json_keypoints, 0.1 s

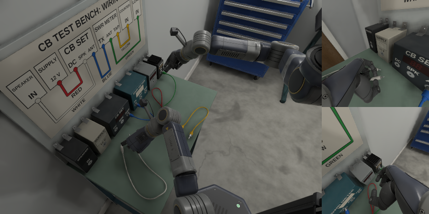R 568 -356 1020, 45 50 -74, 39 -85 -34, 12, tips 17 28 106, 17 66 108, 6 43 74, -10 40 66, -21 39 60. L 552 -24 884, 43 -14 -89, -31 -95 0, 0, tips 17 -36 106, 23 -55 107, 7 -44 68, -9 -40 60, -21 -40 54. Base. Camera 270 230 1602, 29 -53 -80, -88 -47 -1
{"right": {"points": [514.7, -415.9, 1108.4, 562.1, -341.8, 1025.2, 574.8, -369.4, 1014.1], "thumb": [16.9, 27.6, 106.2], "index": [17.4, 66.3, 108.1], "middle": [6.2, 43.5, 74.2], "ring": [-9.7, 40.0, 65.9], "little": [-21.3, 39.3, 59.7]}, "left": {"points": [500.4, -7.8, 991.0, 549.3, -33.6, 884.0, 555.5, -14.6, 884.1], "thumb": [17.2, -35.6, 106.2], "index": [22.6, -55.1, 107.5], "middle": [6.6, -43.5, 68.0], "ring": [-9.5, -39.8, 59.8], "little": [-21.0, -40.3, 54.2]}, "base": [0.0, 0.0, 0.000]}

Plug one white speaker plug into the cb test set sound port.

{"right": {"points": [514.7, -415.6, 1108.4, 562.2, -341.7, 1025.0, 574.9, -369.4, 1014.0], "thumb": [16.9, 28.1, 106.2], "index": [17.3, 65.8, 107.9], "middle": [6.1, 43.2, 74.1], "ring": [-9.8, 40.1, 65.4], "little": [-21.0, 39.4, 60.1]}, "left": {"points": [500.4, -8.0, 995.5, 549.3, -33.8, 888.6, 555.6, -14.5, 888.7], "thumb": [18.6, -45.9, 100.3], "index": [20.7, -44.8, 101.0], "middle": [6.6, -43.5, 65.4], "ring": [-9.5, -39.9, 58.5], "little": [-20.8, -40.3, 53.2]}}
